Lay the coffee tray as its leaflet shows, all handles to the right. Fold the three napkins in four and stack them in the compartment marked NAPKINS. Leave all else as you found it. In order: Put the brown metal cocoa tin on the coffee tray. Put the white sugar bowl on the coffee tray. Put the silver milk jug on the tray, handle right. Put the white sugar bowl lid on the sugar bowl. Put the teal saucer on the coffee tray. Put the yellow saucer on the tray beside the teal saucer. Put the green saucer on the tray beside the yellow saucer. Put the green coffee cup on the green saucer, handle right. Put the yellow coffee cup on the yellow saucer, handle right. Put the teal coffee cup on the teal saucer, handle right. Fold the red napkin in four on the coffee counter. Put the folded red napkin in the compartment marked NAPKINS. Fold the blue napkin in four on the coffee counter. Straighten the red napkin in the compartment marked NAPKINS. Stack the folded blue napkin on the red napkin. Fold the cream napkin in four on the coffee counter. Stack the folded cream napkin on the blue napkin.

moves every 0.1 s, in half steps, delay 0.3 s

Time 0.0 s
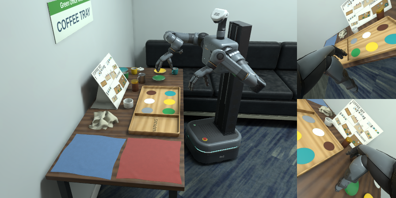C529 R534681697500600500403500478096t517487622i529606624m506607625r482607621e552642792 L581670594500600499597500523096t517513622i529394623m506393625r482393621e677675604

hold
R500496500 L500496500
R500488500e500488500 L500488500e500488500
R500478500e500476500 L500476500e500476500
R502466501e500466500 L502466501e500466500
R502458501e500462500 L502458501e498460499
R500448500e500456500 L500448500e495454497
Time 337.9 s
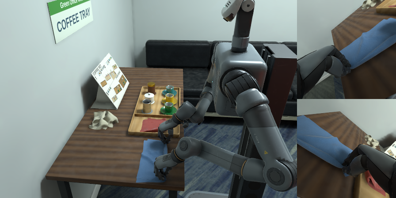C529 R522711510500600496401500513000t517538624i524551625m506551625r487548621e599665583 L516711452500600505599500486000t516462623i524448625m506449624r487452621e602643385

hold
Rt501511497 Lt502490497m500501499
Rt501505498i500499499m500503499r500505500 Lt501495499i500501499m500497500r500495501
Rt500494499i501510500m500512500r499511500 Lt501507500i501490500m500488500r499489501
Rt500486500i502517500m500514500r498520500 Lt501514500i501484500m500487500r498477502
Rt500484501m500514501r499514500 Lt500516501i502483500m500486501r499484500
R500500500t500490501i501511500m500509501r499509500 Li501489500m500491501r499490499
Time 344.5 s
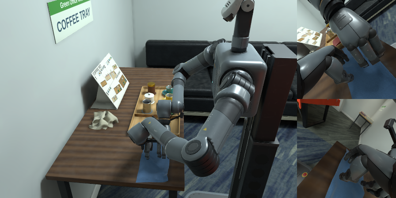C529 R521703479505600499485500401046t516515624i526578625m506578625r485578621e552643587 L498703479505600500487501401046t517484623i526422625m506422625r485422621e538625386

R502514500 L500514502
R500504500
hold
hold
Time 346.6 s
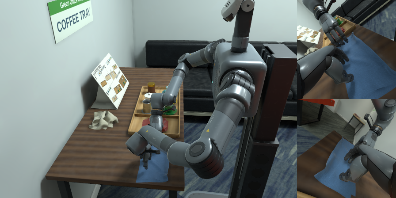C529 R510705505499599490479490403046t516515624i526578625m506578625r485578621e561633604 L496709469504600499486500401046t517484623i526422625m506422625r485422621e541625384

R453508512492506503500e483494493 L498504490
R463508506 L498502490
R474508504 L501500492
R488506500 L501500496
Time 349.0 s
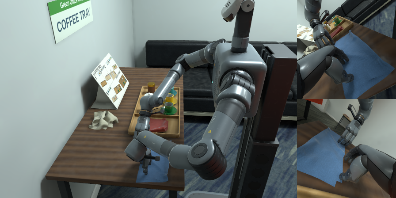C529 R492711511494598480470479407046t516515624i526578625m506578625r485578621e557633601 L496713464505600500486500401046t517484623i526422625m506422625r485422621e542626383

R500502500
R502502500
hold
R500502500
hold
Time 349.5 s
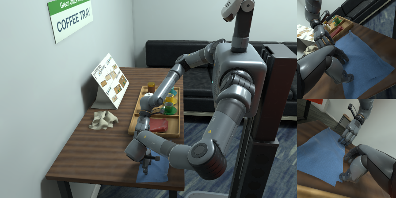C529 R492711510494598480470479407046t516515624i526578625m506578625r485578621e557633601 L496713464505600500486500401046t517484623i526422625m506422625r485422621e542626383

R500502500
Rt501500499
hold
R500504500
L500502500
hold
Rt500500501 L500504498
hold
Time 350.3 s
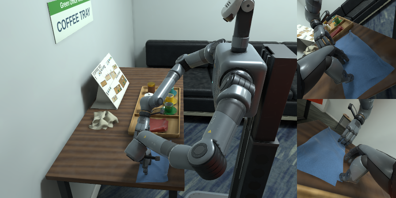C529 R492711511494598481470480407046t517516623i526578625m506578625r485578621e557634601 L496713464505600500486500401046t517484623i526422625m506422625r485422621e542626383

L500504500
hold
R500504500 L500502498
L499502496
Rt501499500 L499502494
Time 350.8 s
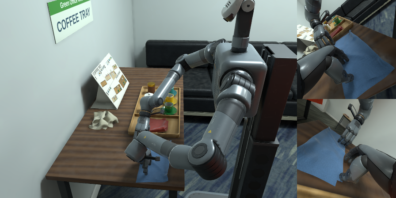C529 R492711511494598481470480407046t517516624i526578625m506578625r485578621e557634601 L496713464505600500486501401046t517484623i526422625m506422624r485422621e542626384

L499502492
L498502490
L498504490
L499504492
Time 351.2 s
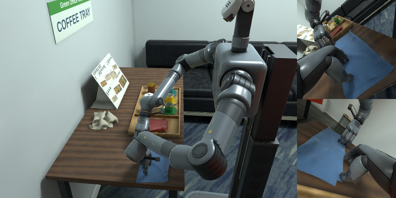C529 R492711511494598481470480407046t517516624i526578625m506578625r485578621e557634601 L496713463505600500486501401046t517485623i526422625m506421625r485422621e542626383

L499502492
L499502492m500502500
L499504492
L499504492
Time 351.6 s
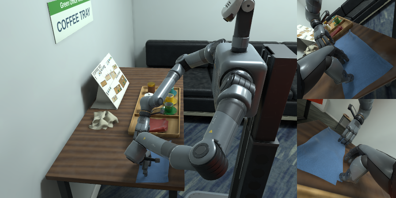C529 R492711511494598481470480407046t517516623i526578625m506578625r485578621e557634601 L496713462505600500486501401047t517485623i526422625m506421625r485422621e543625383

L498502490m500502500
Rt500498501 L498502490
L499502492m500502500
L499502492m500502500
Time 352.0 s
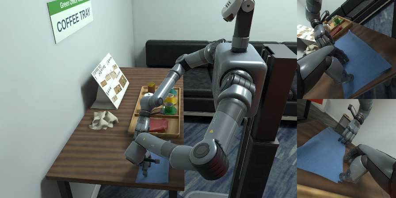C529 R492711511494598481470480407046t517516623i526578625m506578625r485578621e557634601 L495713460505600500486501401046t517485623i526422625m506421625r485422621e543625383

hold
hold
Rt500498500 Lm500502500
hold
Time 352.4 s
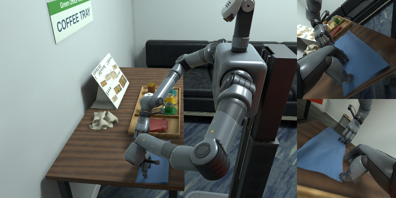C529 R492711510494598481470480407046t517516624i526578625m506578625r485578621e557634601 L495713459505600500486501401046t517485623i526422625m506422625r485422621e544624382

R500502500t500498499
R500490498 L498498498
R504478497 L498492498
R515474493502496500500t500501500 L500486502
R529476489504494499500 L503482504m500499500
R540484487506494497500 L501482508498500502500
R546494486508492497500 L502486514
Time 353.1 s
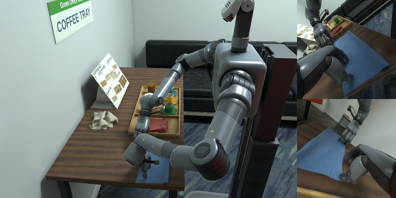C529 R492709510494598481470480407047t517514623i526578625m506578625r485578621e557633602 L495713458505600500486500401045t517485623i526422625m506423625r485422621e544624382

R548498486510492496500 L501492520m500499500
R548498486509492494500 L502496524
R548498486509492494500 L502498524
R548498486510492496500 L502500526
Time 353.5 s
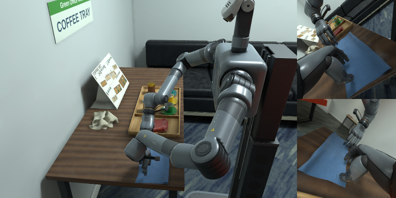C529 R501706507496599485475484405046t517515623i526578625m506578625r485578621e559632603 L495709460504600499486499401046t517485623i526422625m506423625r485422621e544622381

R548498484510492496500 L502500526
R547498480510492496500 L502500526
R542500472507492495500 L502500526
R537500465507492495500 L504500524
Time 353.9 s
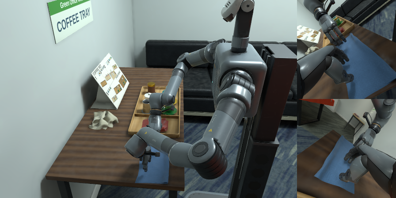C529 R511705505500600492480492402046t517515623i526578625m506578625r485578621e560632604 L496709465504600499486500401046t517485623i526422625m506422625r485422621e542624383

R523500457 L502498524
R514502451 L502498526
R506504450 L502500526
R499506449 L504502526
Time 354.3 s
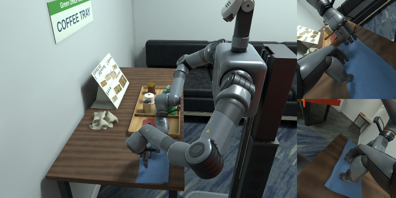C529 R521705499504600498486499401046t517515623i526578625m506578625r485578621e559635601 L496709471504600499486499401046t517485623i526422625m506422625r485422621e540626385

R495506448 L502504522
R495506450 L501506518
R496510454 L502510512
R496514462 L501512506
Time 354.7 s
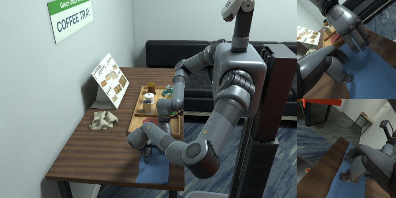C529 R523706488505600499486500401046t517515623i526578625m506578625r485578621e555641593 L497709477504600499486500401046t517485623i526422625m506422625r485422621e538629388

R496520478 L500512502
R499522492 L500510500
R500514500
R502504502
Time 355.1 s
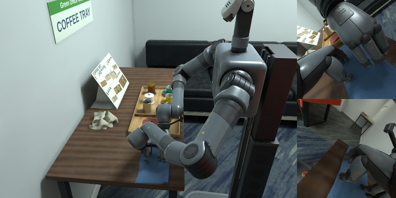C529 R521708478505600499486500401046t517515623i526578625m506578625r485578621e552645585 L497711480504600499487500401046t517485623i526422625m506422625r485422621e538631390

hold
R500500500
hold
hold
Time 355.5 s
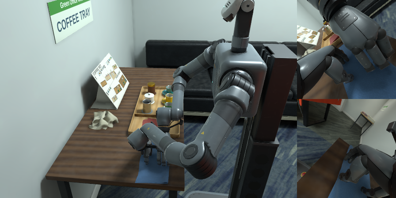C529 R521712477504600499486500401046t517515623i526578625m506578625r485578621e552646583 L497712480504600499486500401046t517485623i526422625m506422625r485422621e538632390

hold
R500498500
hold
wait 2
R498488502 L500488502t500505500i501495500m500495500r500495500
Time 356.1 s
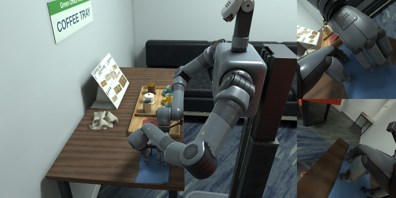C529 R521711477504600499486500401046t517515623i526578625m506578625r485578621e552646583 L497712480504600499486500401046t517485623i526422625m506422625r485422621e538632390

R499474506 L498472502t500511500i501489500m500489500r499489500
R502460510 L497456505t500516500i501484500m500484500r499485500
R503452516 L498448511r499488500
R503452530 L499450529498500500500e481482505
R502460546498498502500e506462546 L498458547
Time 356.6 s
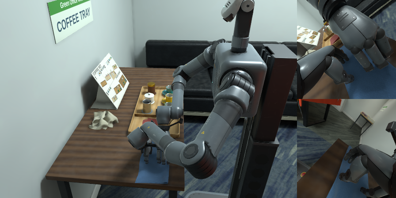C529 R521709477504600499486499401046t517515623i526578625m506578625r485578621e552645584 L497709480504600499486500401055t517489624i527417625m506417625r484417621e537630389

R500474561496498503500e520462555 L498474561496502501500
R500488569496500501500e532468557 L500490569496500503500
R502496571494500501500e536466555 L500496573497500505500
R502498569494500501500 L500496571497500505500
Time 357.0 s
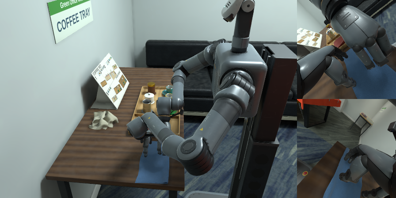C529 R522699484503600498487499401046t517515623i526578625m506578625r485578621e552639592 L496698486504600499487499401079t517501623i528406625m506405625r483405621e534627390

R502498569496500501500 L502498571496500503500
R502498569496500501500 L502498571496500503500
R500498571494500501500 L502498571497500505500
R500498571494500501500 L500496571497500505500
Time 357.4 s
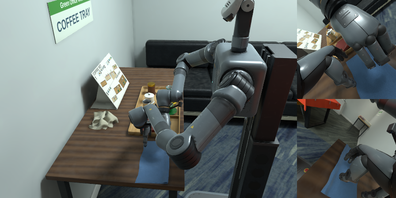C529 R522697499502600494487494401046t517515623i526578625m506578625r485578621e560631604 L496697501502600495486496401080t517502623i528406625m506405625r483405621e527632401

R502498569496500501500 L500496571
R502498569496500503500 L500496571499500504500
R500498569496500503500 L502498571497500505500
R500498569494500501500 L502498571497500505500
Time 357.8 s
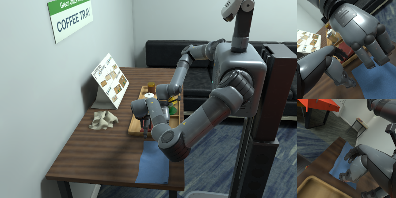C529 R522696515500599490487490401046t517515623i526578625m506578625r485578621e569621614 L496696517499600492486492401080t517502623i528406625m506405625r483405621e521636414

R502500571494500501500 L500498571497500505500
R502502571496500501500 L502502571497502505500
R500506569496500501500 L504506570
R497510567 L504510568
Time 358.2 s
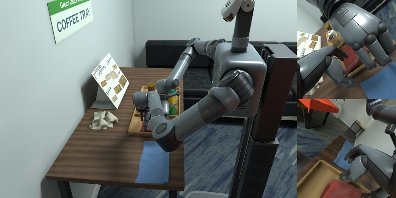C529 R522695530498599486487486402046t517515623i526578625m506578625r485578621e577612619 L496696533497599490487490401080t517502623i528406625m506405625r483405621e517638429

R497516565 L503514566
R496522562 L505520564
R496528549 L505528550
R498532537 L503536532
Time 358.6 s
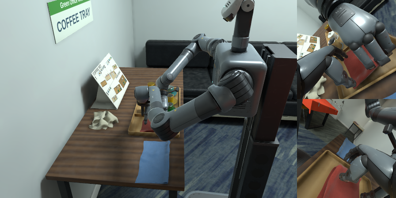C529 R522697545497599483487483402046t517515623i526578625m506578625r485578621e584607621 L497697548495599488486488402080t517502623i528406625m506405625r483405621e516638445

R499530518500500500500e493512497 L500534514
R501526504 L501526504
L500514498
R502504498
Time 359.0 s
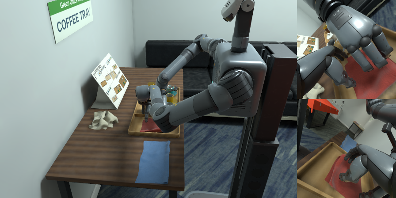C529 R521703557498599483487483402046t517515623i526578625m506578625r485578621e586609622 L498703560495599488486487402080t517502623i528406625m506405625r483405621e519639457

hold
hold
R498506500 L498504502500498500500
R498512500 L496508503
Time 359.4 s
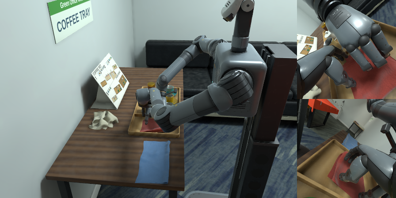C529 R521706557498599483487483402046t517515623i526578625m506578625r485578621e585610621 L498707560495599488486488402080t517502623i528406625m506405625r483405621e520640459

R498516500 L496510503
R498514500 L496510503
hold
hold
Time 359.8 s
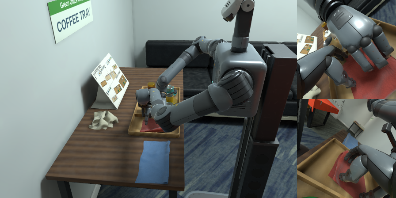C529 R521708557498599483487483402046t517515623i526578625m506578625r485578621e585611621 L497708560495599488487488402080t517502623i528406625m506405625r483405621e520640459

hold
L500502500
L500504500
L500504500
L500504500
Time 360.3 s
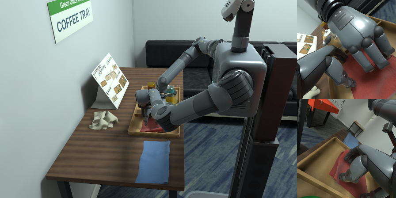C529 R521709557498599483487483402046t517515623i526578625m506578625r485578621e584613621 L497709561495599488487488402080t517502623i528406625m506405625r483405621e521640460

L500506500
Lm500499500
L500504500
L500506500m500498500
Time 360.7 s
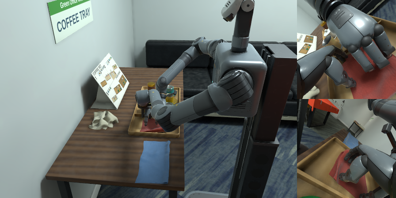C529 R521709557498599483487483402046t517515623i526578625m506578625r485578621e584613621 L497710561495599488487488402079t517502623i528406625m506406625r483405621e521640460

hold
L500504500i500499499
hold
hold
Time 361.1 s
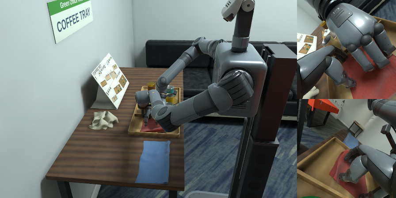C529 R521709557498599483487483402046t517515623i526578625m506578625r485578621e584613621 L497711561495599489487489402079t517502623i528406625m506406625r483405621e521640460

hold
Lm500497499
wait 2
Li500500501m500497500
R498502502
L500504502
R500502500 Lm500497500
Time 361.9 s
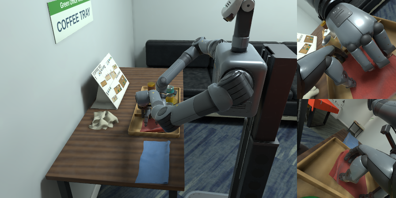C529 R521709557498599483487483402046t517515623i526578625m506578625r485578621e584613621 L497711561495599489487489402080t517502623i528405624m506406624r483405621e521640460

R500502500
Lm500496500
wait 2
R500502502 L500504502
hold
Li500500499
R502502500
R506502501
